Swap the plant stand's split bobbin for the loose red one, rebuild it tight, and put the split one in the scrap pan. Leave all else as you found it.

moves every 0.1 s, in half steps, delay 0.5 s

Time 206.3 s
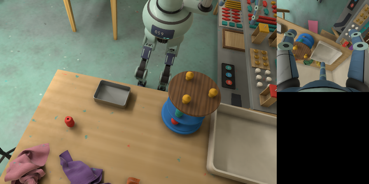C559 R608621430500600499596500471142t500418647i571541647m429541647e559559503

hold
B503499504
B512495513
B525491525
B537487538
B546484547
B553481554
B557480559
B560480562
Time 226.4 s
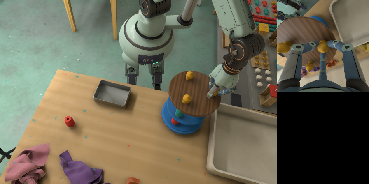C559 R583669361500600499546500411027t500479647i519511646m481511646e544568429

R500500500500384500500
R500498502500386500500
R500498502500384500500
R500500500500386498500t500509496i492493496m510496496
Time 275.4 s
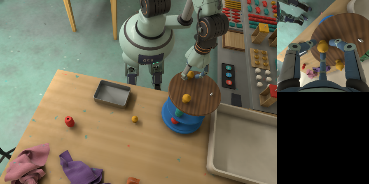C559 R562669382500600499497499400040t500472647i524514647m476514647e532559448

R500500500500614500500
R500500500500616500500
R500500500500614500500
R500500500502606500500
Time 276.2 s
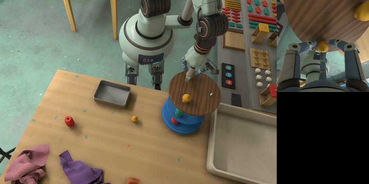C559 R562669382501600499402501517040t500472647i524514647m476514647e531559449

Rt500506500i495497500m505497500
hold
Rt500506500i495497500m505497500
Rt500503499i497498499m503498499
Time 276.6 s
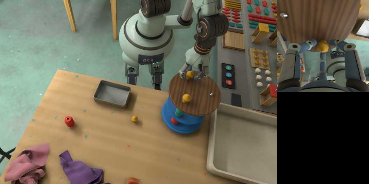C559 R562669382501600500417501556040t500472647i524514647m476514647e532559448

Rt500506498i493496497m506496497
Rt500509496i489494495m510494495
R500500500500492500500t500509496i489493495m511494495
R500500500500452500500m510494495
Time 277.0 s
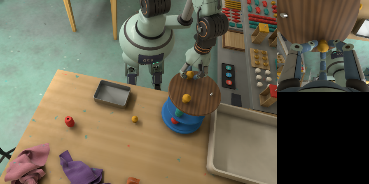C559 R562669382501600500417501555030t500477647i520512647m481511647e532559448

R500498500500410500500
R500498500500390500500
R500500500500386500500
R500498500498384500500
R500498500500384500500
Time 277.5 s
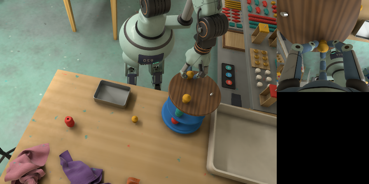C559 R562669382501600500409501542027t500479646i518511646m482510646e532559448

R500498500500386500500
R500498500500384500500
R500498500500384498500
R500498500500386500500i491492495m511496496
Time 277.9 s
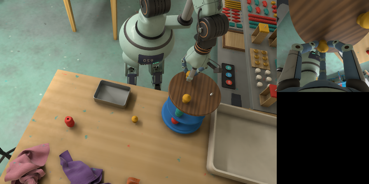C559 R562669382500600499409500459027t500479646i518511646m481510646e532559448

R500498500500386500500
R500498500500386500500
R500500500500386500500
R500500502500384500500
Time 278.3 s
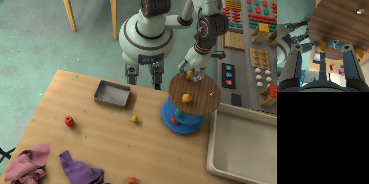C559 R562669382500600499472499404027t500479646i518512646m481510646e532559448

R500498502500388500500
R500498500500388500500
R500500500500386500500
R500498502500384500500
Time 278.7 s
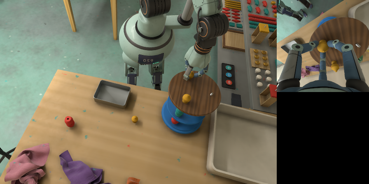C559 R562669381500600499555499417027t500478646i519511646m482511646e532559448

R500498502500384500500
R500500502500384500500
R500498502500384500500
R500498500500384500500
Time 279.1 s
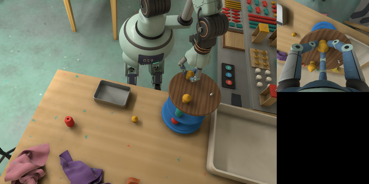C559 R562668381500600499599499487027t500479646i519511646m482511646e532559448

R500500500500384500500
R500498502500392500500
R500498502500432500500
hold
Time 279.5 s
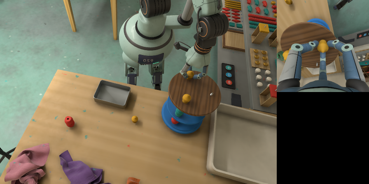C559 R562668382501600499574500567027t500478646i518511646m482510646e531559449

R500500500500496500500
hold
hold
R498498500500502500500t500506498i493494497m508497497
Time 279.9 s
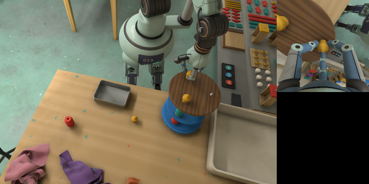C559 R562668382500600500511500599027t500478646i519511646m482510646e532559448

R498500500500506500500t500502499i498498499m503499499
R498500500500510500500t500499500i501501500m499500500
R498500502500518500500t500497500i503502500m497501500
R500500500500548500500t500495500i504503500m496502500
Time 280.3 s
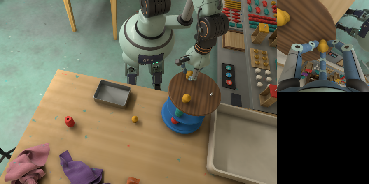C559 R562668382500600500510500600027t500478646i519511646m482510646e532559448

R500500500500580500500
R500500500500600502500t500498500m497502500
R500500500500610502500
R500500500500612500500i501500500
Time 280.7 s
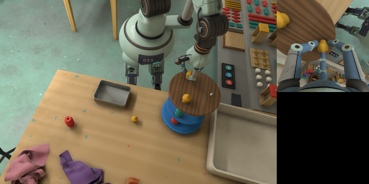C559 R562668382501600500518500598031t500476647i520512647m480512647e531559448

R500500500500614500500
R500500500500616500500
R500500500500616500500
R500500500500616500500t500499500
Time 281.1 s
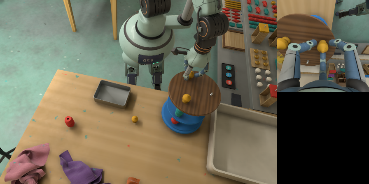C559 R562668382500600499578500563039t500473647i523514647m476514647e531559449

R500500500500614500500
R500500500500614500500
R500500500500614500500
R500500500500616500500
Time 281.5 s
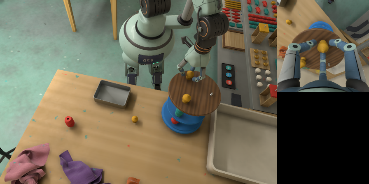C559 R562668382500600499598500482039t500473647i524514647m476514647e531559449

R500500500500614500500
R500500500500616500500
R500500500500614500500
R500500500500616500500
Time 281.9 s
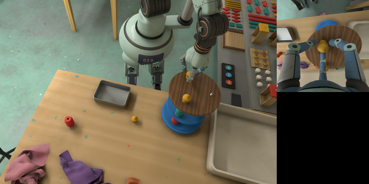C559 R562668382500600499559499419040t500472647i524514647m476514647e531559449

R500500500500612500500
R500500500500614500500
R500500500500616500500
R500500500500616500500
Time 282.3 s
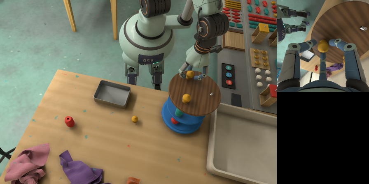C559 R562668382500600499476499403040t500472647i524514647m476514647e532559449

R500500500500614500500
R500500500500614500500
R500500500500608500500
R500500500500564500500
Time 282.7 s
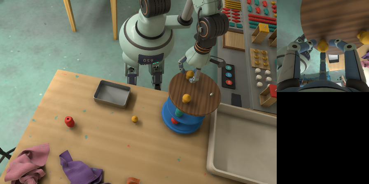C559 R562668382500600500406500465040t500472647i524514647m476514647e532559448

R500500500500522500500
hold
hold
Rt500505500i495497500m505497500
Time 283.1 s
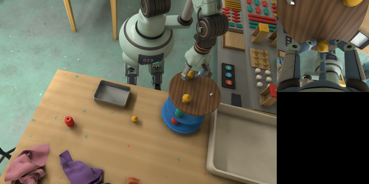C559 R562668382501600500412501547040t500472647i524514647m476514647e531559448

hold
Rt500505500i495497500m505497500
Rt500501500i499499500m501499500
Rt500504499i495497498m505497498
Rt500506497i492495496m508495496
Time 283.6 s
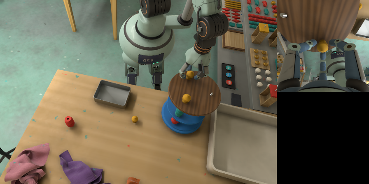C559 R562668382501600500417501555040t500472647i524514647m476514647e531559448

R500500500500492500500
R500500500500452500500t500507498i492495497m508495497
R500498500500410500500t500507498m508496497
R500498500500392500500i492495497m509496497
R500500500498384500500t500508497i491494496m510495496
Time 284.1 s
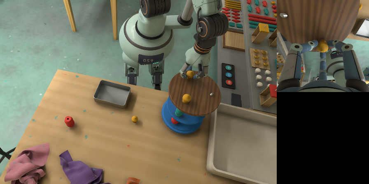C559 R562668382501600500417501555029t500477647i519511647m481511647e531559448

R500500500498382500500t500509497i490493495m511494495
R500500502500384500500
R500500502502386500500
R500500500500386500500i489493495
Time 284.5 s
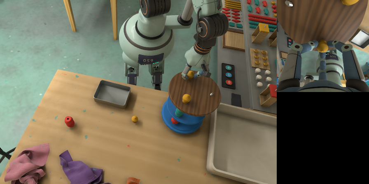C559 R562668382500600500401500513027t500477647i518511647m481510646e532559448

R500500502500386500500
R500498502500384500500
R500500500500384500500
R500500500500384500500
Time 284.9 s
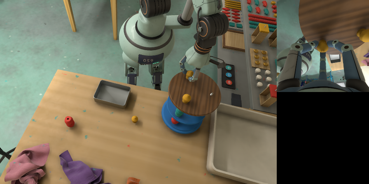C559 R562668381500600499426500432027t500478647i518511647m482511646e532559448

R500498502500386500500
R500500502500384500500
R498500500500386500500
R498498500500386500500
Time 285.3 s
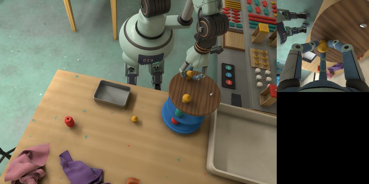C559 R562668381500600499504499400027t500478647i518511647m482511646e531559449

R500500500500384500500
R500500500500384500500
R500498500500384500500
R500500500500386500500i490491495
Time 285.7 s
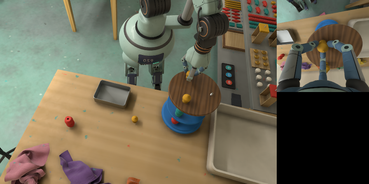C559 R562668382500600499578499438027t500478647i518511647m482511647e531559449

R498500500500388500500
R498498500500386500500
R500500500500384500500
R500500500500394500500
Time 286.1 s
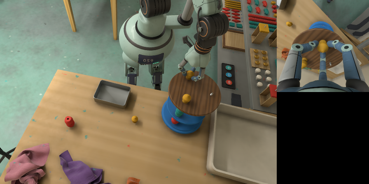C559 R562668382500600499600500509027t500478647i518511647m482511647e531559449

R498498500500434500500
R500500500500476500500
R500500500
hold
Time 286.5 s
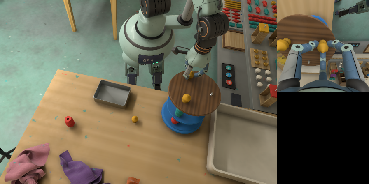C559 R562668382500600500549500587027t500478647i518511647m482511647e532559448

Rt500506497i492494496m509496496
R500500500500502500500t500502499i497498499m503499499
R500500500500504500500t500499500i501501500m499500500
R500500500500508500500t500497500i503502500m497501500
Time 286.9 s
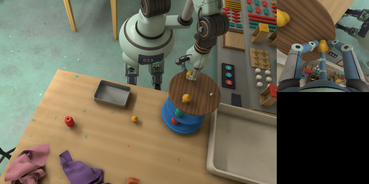C559 R562668382500600500510500600027t500478647i518511647m482511646e532559448

R500500500500518500500t500495500i504502500m496502500
R500500500500548500500t500495500i505503500m495503500
R500500500500580500500t500497500m497502500
R500500500500600500500i502501500
R500500500500610500500
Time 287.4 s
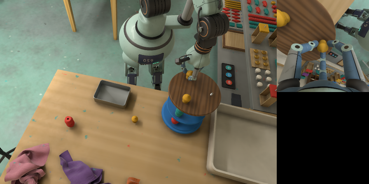C559 R562668382500600500512500599030t500477647i519511647m480512647e532559448

R500500500500612500500
R500500500500616500500
R500500500500616500500
R500500500500614500500
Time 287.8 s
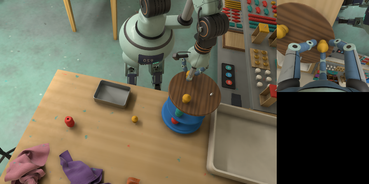C559 R562668382500600500554500584040t500472647i524514647m476514647e531559449

R500500500500616500500
R500500500502614500500
R500500500502614500500
R500500500500614500500
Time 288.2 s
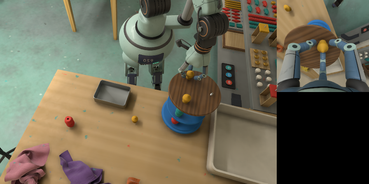C559 R562668382500600499599500515040t500472647i524514647m476514647e531559449

R500500500500614500500
R500500500500612500500
R500500500500616500500
R500500500500614500500
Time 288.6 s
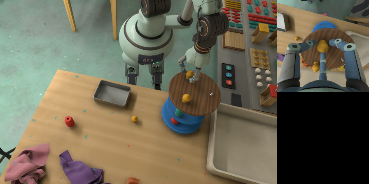C559 R562668382500600500575500434040t500472647i524514647m476514647e531559449

R500500500500614500500
R500500500500614500500
R500500500500616500500
R500500500500616500500
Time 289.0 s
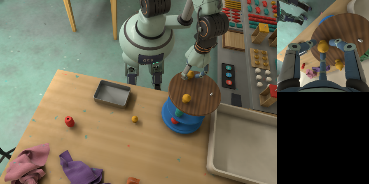C559 R562668382500600499498499400040t500472647i524514647m476514647e531559449

R500500500500616500500
R500500500500614500500
R500500500500614500500
R500500500500606500500
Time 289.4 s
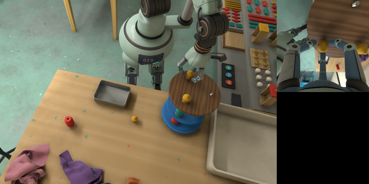C559 R562668382500600499430500428040t500472647i524514647m476514647e531559449

R500500500500566500500
hold
hold
hold
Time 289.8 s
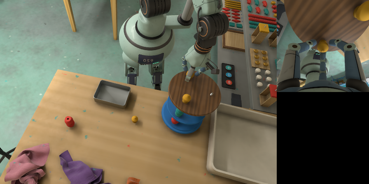C559 R562668382500600499402501518040t500472647i524514647m476514647e531559449

Rt500505500i495497500m505497500
hold
Rt500505500i495497500
Rt500501499i498499499m501499499
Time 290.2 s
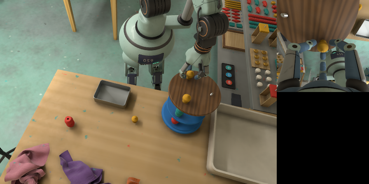C559 R562668382501600499416501555040t500472647i524514647m476514647e531559449

Rt500504499i494497498m505497498
Rt500507498i491494496m509495496
Rt500507498i490494496m510494496
Rt500507497
R500500500500474500500i491495495
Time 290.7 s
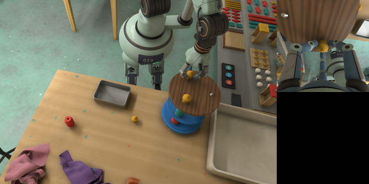C559 R562668382500600499416501555027t500478646i519511647m481511646e531559449

R500500500500430500500
R500500500500398500500
R500498500500386500500i491494496m510495496
R500498500500384500500t500507497m511495495
R500500500500386500500
R500500500500386500500i490493495
R500498500500386500500
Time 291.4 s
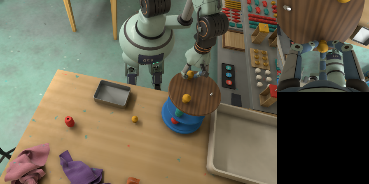C559 R562668382500600499403501523027t500478646i518511646m481510646e531559449

R500498500500386500500
R500498500500386500500
R500498502500384500500
R500498502500384498500
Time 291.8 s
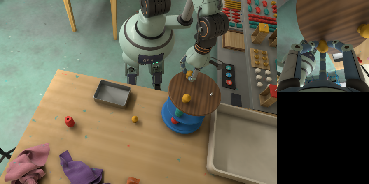C559 R562668381500600499420500440027t500478646i518511646m482511646e532559448

R500498500500388498500
R500498500500386500500
R500498502500384500500
R500498502500386500500
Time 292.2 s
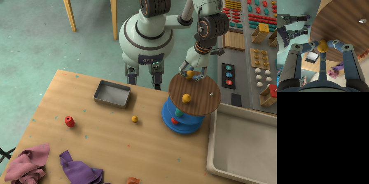C559 R562668381500600499494499400027t500478646i518511646m482511646e531559449

R500498500500386500500
R500498500500386500500
R500498500500388500500
R500498500500388500500
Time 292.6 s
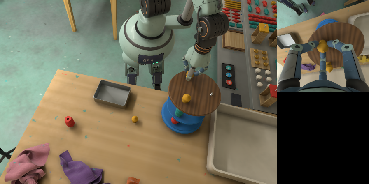C559 R562668381500600499572499431027t500478646i518511646m482511646e531559449

R500498500500386500500
R500496500500384500500
R500492500500384498500
R500490500500384498500
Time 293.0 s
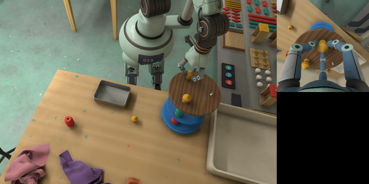C559 R562668381500600500600500510027t500478646i518511646m482511646e532559448

R498496502500412500500
R500498500498456500500
R500500500
R500500500500500500500
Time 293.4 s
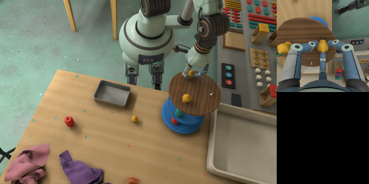C559 R562668381500600500557500582027t500478646i518510646m482511646e531559449

hold
hold
R498478500
R494454497
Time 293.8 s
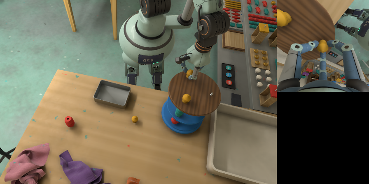C559 R562666381501600499509501600027t500478646i519510646m482511646e531559450

R484448488
R467456473t500508497i490495496m510494496
R447480456
R431506444
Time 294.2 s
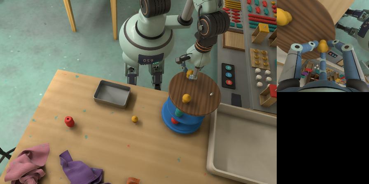C559 R562666382500600499510500600027t500478646i519510646m482511646e531558450

R426528439
R426540439
R427550442
R431554442500508502500
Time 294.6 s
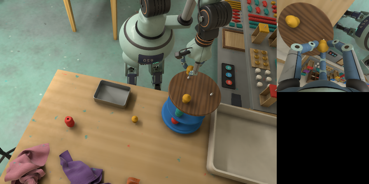C559 R556656377501600499510501600027t500478646i518511646m482511646e529558451

R433560444500542502500
R435562447498576502500
R436562449498598502500
R440560453500606502500
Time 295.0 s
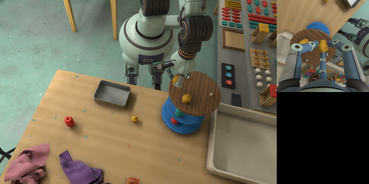C559 R542661366501600500510500600027t500478646i518511646m482511646e529560443

R447558458500608502500
R451558459498608502500
R455554461498606502500
R454554465500608502500
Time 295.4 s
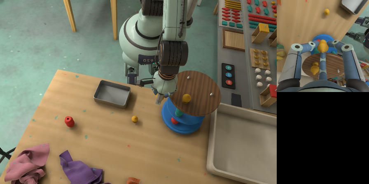C559 R525675352500600500547500588027t500478646i518511646m482511646e526568424

R456554466500606502500
R458556466500608502500
R458558466498610502500
R458558466498606502500
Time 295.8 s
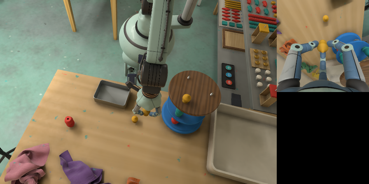C559 R514688343500600500597500526027t500478646i518511646m482511646e521577412

R458564466498606500500
R458570466498606500500
R460576468500604502500
R463578473500596502500
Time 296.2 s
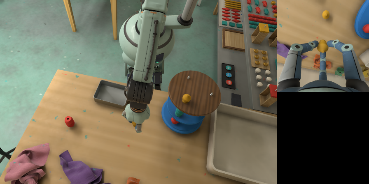C559 R505699336500600500590500456027t500478646i518511646m482511646e517584404

R476570481498572500500
R487554490498546500500
R494538497498522502500
R498530500498508502500
